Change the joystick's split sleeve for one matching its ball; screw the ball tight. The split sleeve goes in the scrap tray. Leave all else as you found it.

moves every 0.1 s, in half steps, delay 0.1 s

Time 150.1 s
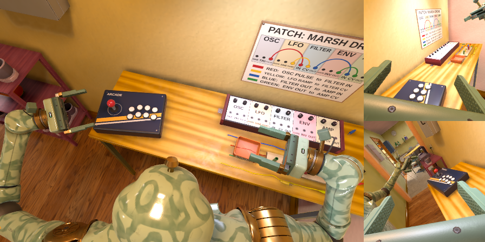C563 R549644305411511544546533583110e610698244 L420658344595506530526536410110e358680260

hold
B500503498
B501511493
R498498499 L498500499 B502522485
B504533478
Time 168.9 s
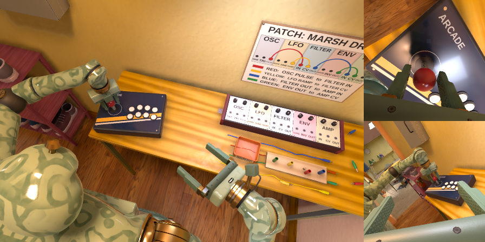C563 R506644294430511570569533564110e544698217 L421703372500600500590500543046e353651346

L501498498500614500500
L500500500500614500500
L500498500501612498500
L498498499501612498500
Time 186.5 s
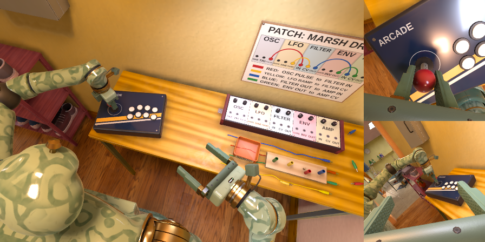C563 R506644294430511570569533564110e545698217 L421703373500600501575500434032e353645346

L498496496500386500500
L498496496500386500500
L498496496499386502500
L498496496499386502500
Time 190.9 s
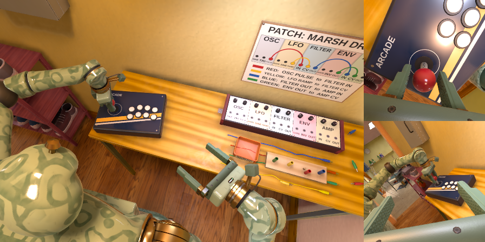C563 R506644294430511570569533564110e544698217 L421703372500600500522500402033e353641346

L498498499500464500467
L498498499500428500500
L499496497499400502500
L499496497499392502500
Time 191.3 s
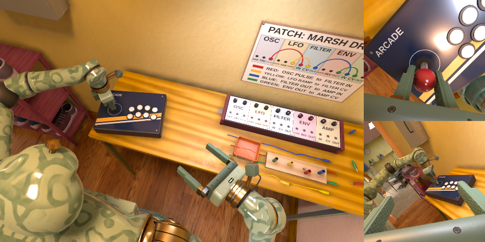C563 R506644294430511570569533564110e544698217 L421703372500600500555500416032e352642346

L499496497500392500500
L499496497500392500500e499522502
L499496497499390502500
L501496498499390502500
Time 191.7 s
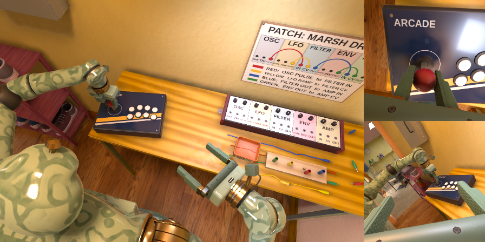C563 R506644294430511570569533564110e544698217 L421703372500600500598500479032e352646346

L502496497499392502500
L501496498499392502500
L501496498499392502500
L501496498499392502500
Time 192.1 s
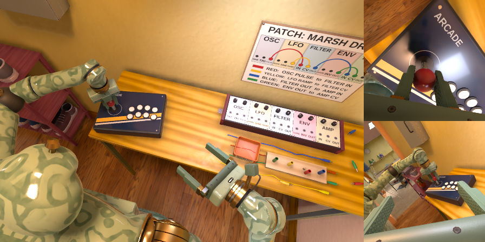C563 R506643294430511570569533564110e544698217 L421703372501600500584499554032e352650346

L501496498498390503500
L503496499498392503500
L503496499499394502500
L503496499500392500500
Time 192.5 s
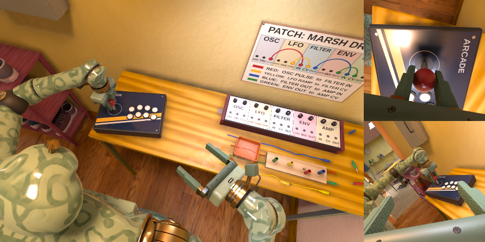C563 R506643294430511570569533564110e544698217 L421703372500600500522500597032e353654346

L503496499500390500500
L502496501500392500500e507530500
L502496501500416500500
L502500501500456500500
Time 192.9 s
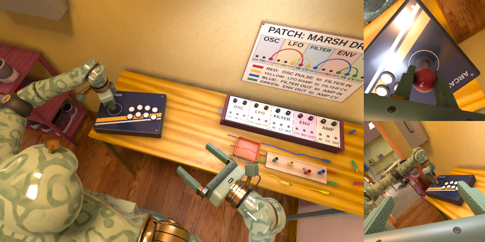C563 R506644294430511570569533564110e545698217 L421702372500600500449500586032e354659346

L502500501500488500500
hold
hold
R497502510499500497460 L502490501
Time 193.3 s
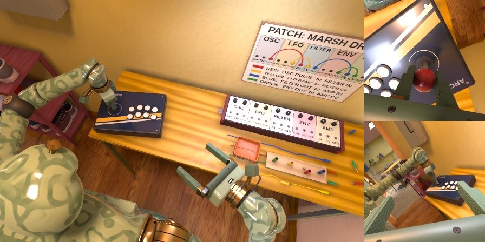C563 R506643294430511570569533564110e545698217 L421702372500600500439500579032e354661346

R492506521499498497460 L500478500
R486512540499496495460 L497458498
R482516559498496492464 L485446494
R474522577496496486500 L455452486
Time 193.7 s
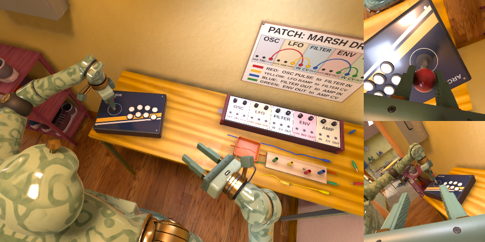C563 R504645300429514569569532565037e547696219 L421696372500600500439500579032e354658347

R466526587496494484500 L425468475
R457530590496494484500 L405480468
R452532586496494484500e555372541 L404486467
R463528564496498486500e540374530 L424492472
